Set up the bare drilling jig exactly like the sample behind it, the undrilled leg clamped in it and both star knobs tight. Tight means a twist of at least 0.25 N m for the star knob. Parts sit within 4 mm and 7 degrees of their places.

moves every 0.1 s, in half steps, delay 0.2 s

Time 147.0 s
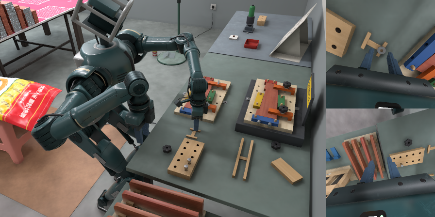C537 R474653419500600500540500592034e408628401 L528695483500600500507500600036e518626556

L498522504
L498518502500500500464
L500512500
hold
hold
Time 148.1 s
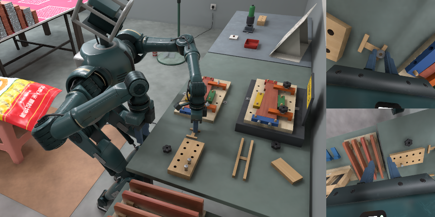C537 R474653419500600500540500592034e408628401 L527699483500600500507500600021e519628556

L532434571500494500500
L543442595500494500500
L548458608500494500500
L550470612500492502500e507480604
L552478616502492502500e499484600
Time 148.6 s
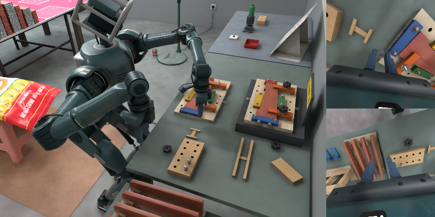C537 R474653419500600500540500592034e408628401 L534684498501600500504500600021e522619572

L552484616502492500500
L552488616502492500500
R500500500 L552492616500492500500
L552496616500492500500
L552500612502492500500e478506572
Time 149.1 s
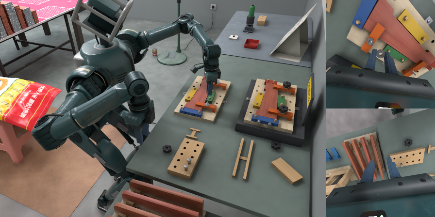C537 R474653419500600500540500592034e408628401 L548678530501600500496500600021e521617600

L550504606502492500500
L542508589500494500500
L533514573500496500500
L523520552502496500500
L515522535
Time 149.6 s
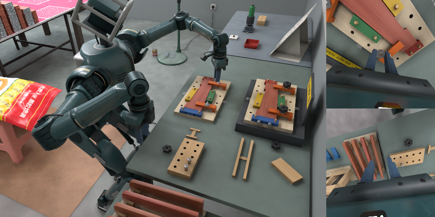C537 R474653419500600500540500592034e408628401 L561678559500600499489501599021e516620619

L508514517
hold
hold
hold
L504506496
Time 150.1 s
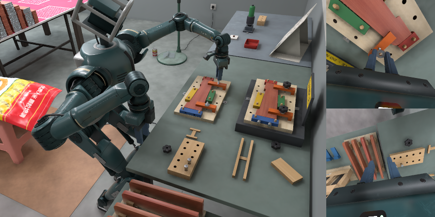C537 R474653419500600500540500592034e408628401 L565682568500600500487500599021e515623623

L505514493
L504518496
L500518500
L500518500
L500520500
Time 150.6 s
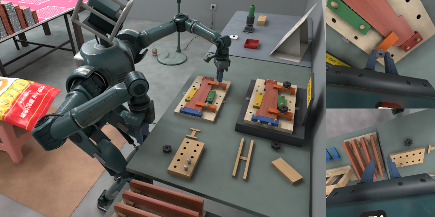C537 R474653419500600500540500592034e408628401 L565685567500600500488500599021e515624622

L500518500
L500512500
L500506500
hold
hold
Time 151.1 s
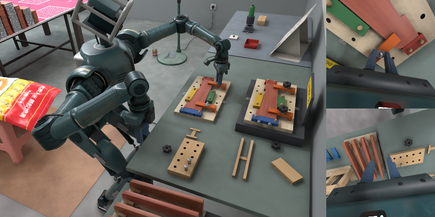C537 R474653419500600500540500592034e408628401 L565689567500600500488500599021e516626622

hold
L500500500500498500513
hold
L500500500500500500500
hold
R510506501498504496494 L498488500
R529516505495510486500 L494468505
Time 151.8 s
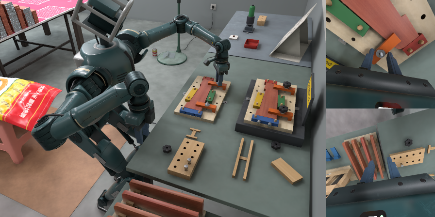C537 R474653419500600500540500592034e408628401 L565690567500600500487500599034e516626622

R551530510488516477500 L482448520e482476522
R575544513481526466500 L461432540e466474545
R592556516474532458500 L443426555e452482565
R600560517470534456500 L434428566e442490571
R598562515468534459500 L430432570e438498570
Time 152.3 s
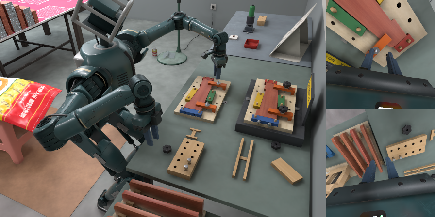C537 R485660421516598490551501586028e410629401 L561679571501600500487500599034e511622628

R592560514469532463500e587482510 L428434571
R577556513471526468500e594490516 L428436571
R561552511476520474500e586500518 L430438570
R543546508482516481500e570508518 L439450558
R526538504487510489500 L456464542
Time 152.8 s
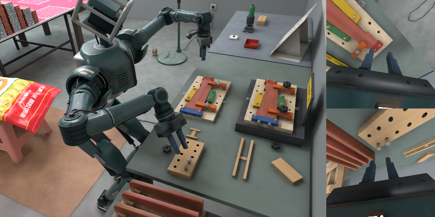C537 R510676425540580455574501567028e430626403 L542660590501600499487501599034e494622647

R514528501493506495500 L474478524
L489490511
hold
hold
hold
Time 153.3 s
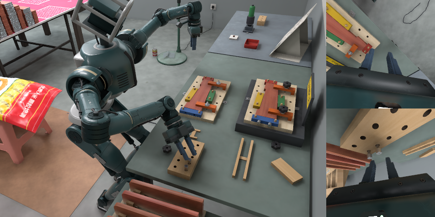C537 R517685426542571443580500560028e442628406 L531652600501600499487501599034e486626653

R498508504498500500500
R499518506
R498522504498500502500
R500518500
R500516500
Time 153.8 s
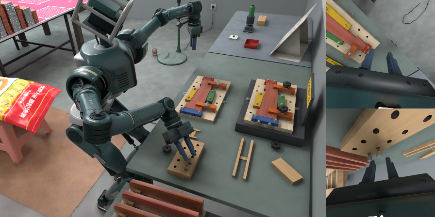C537 R516688427542570443580501560028e443628406 L531652600500600500487500599034e486626653

R500514500500500500472
R500510500
hold
hold
R500496500
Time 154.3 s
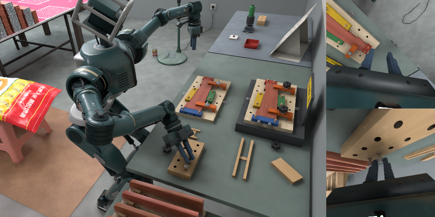C537 R516691426542570442580501560014e444630406 L531652600500600500487500599034e487626653

R500482500
R500464500
R498458504502502502500 L500500500
R499460512506504503500
R501474532521516512500
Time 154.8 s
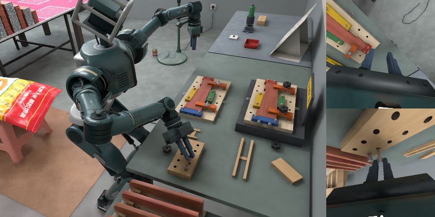C537 R516686427542570442580501560013e443629406 L531652600500600500487500599034e487626653

R499490556536528523500
R499504582551538528500
R501514600563544529500
R502518610570546524500e542514522
R506520612574548518500
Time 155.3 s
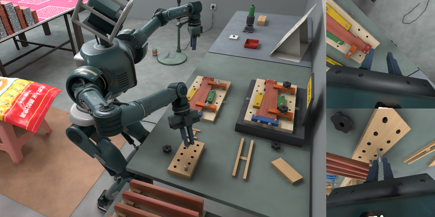C537 R516682441516591462592500539013e451625411 L531652600500600500487500599034e487626653

R510522612575548509500
R512524611577548503500
R516522607576548497500
R517522601572546492500
R518524587561540487500e464554479
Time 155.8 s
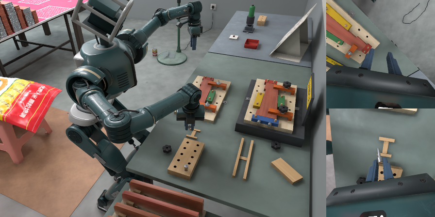C537 R518688472502596528600500494013e458634413 L531652600500600500487500599034e487626653

R516526569549534486500
R510528547535524487500
R506528528521514490500
R503516512510508495500
R500506502
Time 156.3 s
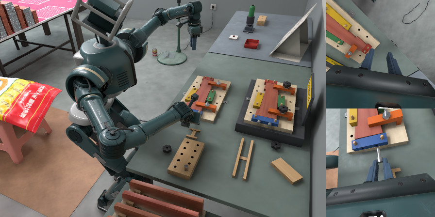C537 R522695492525573564593500464013e451648410 L531652600500600500487500599034e486625653

hold
hold
R499508506500498500500
R499512512
R499512512
R499508510
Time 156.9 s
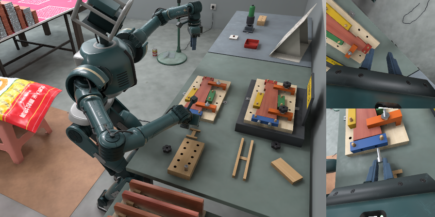C537 R522697493527571565592500462013e450651410 L531652600500600500487500599034e486625653

R501504512
R505502516
R510500523
R513500529
R513498537
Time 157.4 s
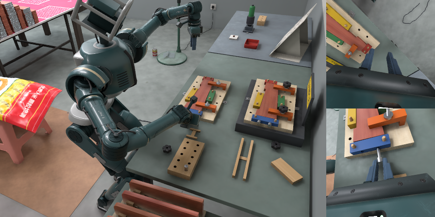C537 R523699496527571565593500462013e453652411 L531652600500600500487500599034e486625653

R511496535
R508496525
hold
hold
hold
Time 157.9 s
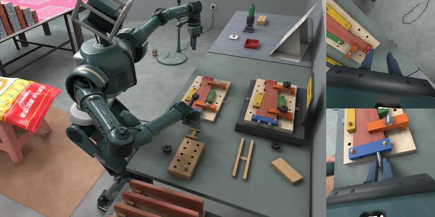C537 R525699501527572564592500462013e457652414 L531652600500600500487500599034e486625653

hold
hold
hold
hold
hold
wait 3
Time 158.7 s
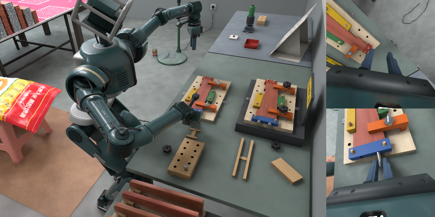C537 R525699501527572564592500462013e457652414 L531652600500600500487500599034e486625653

hold
hold
hold
hold
hold
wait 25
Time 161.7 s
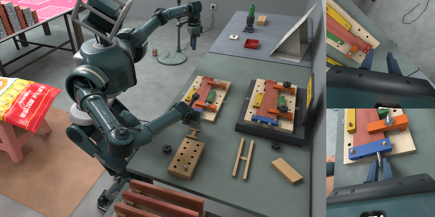C537 R525699501527572564592500462013e457652414 L531652600500600500487500599034e486625653

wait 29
R501502508
R498502504
R498504502
R498506500
R496510498
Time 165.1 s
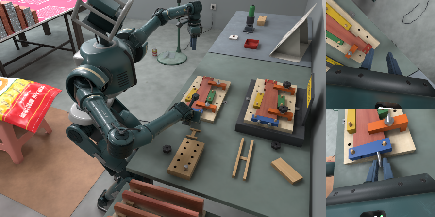C537 R525699501527571565592500462013e456652414 L531652600500600500487500599034e486625653

R496510496
R497506492
R497502490
R495498488
R495494488
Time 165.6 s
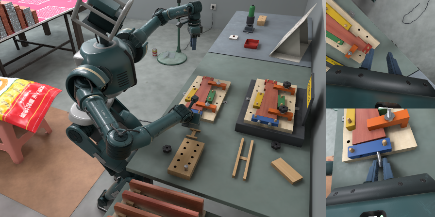C537 R524701499527571565593500462013e455653413 L531652600500600500487500599034e486625653

R497494490
R497494492
hold
hold
hold
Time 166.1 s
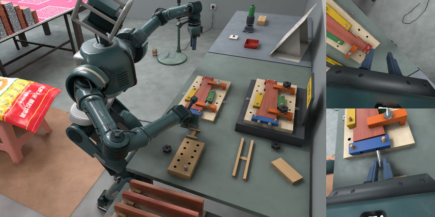C537 R523700497527571565592500462013e453652411 L531652600500600500487500599034e486625653

R500500500494500503500
R500500500488500505500
R500500500483502508500
R500498500479502508500e527468512
R498498500479502510500
R498498500479502510500
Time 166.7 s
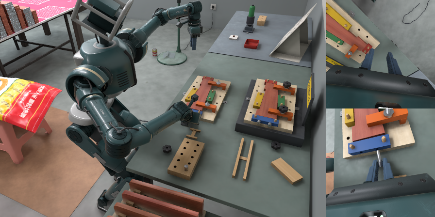C537 R523699497525577559592500461013e456649413 L531652600500600500487500599034e486625653

R498498500483502508500
R498500500487500507500
R500500500492500505500
R500500500
hold
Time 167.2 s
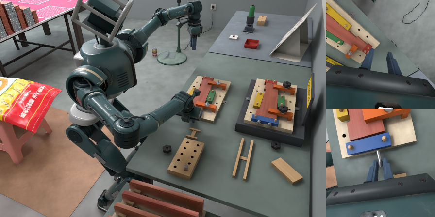C537 R523699497519588544592500460013e463643417 L531652600500600500487500599034e486626653

hold
hold
R502498500498500500500
R502498500498502500500
R502498502
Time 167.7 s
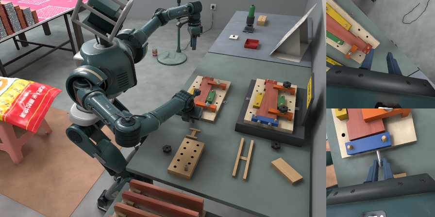C537 R523699496518588543592500460013e463642417 L531652600500600500487500599034e486626653

R500500504
R502500504
R503500506
R503500506
R503500508
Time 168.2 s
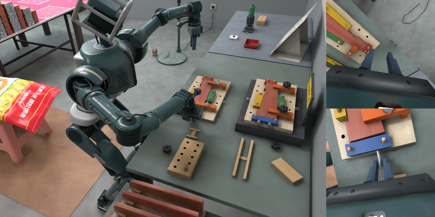C537 R523699497519589542591500459013e464642418 L531652600500600500487500599034e486626653

R503500508
R505500508
R505500508
R503500510
R503500510
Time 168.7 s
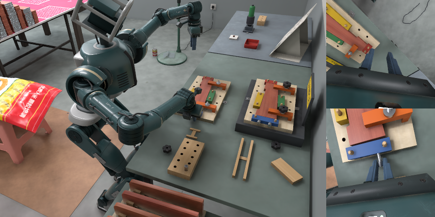C537 R524699499519589542591500459013e465642419 L531652600500600500487500599034e486626653

R505500508
R503500506
R503500506
hold
hold
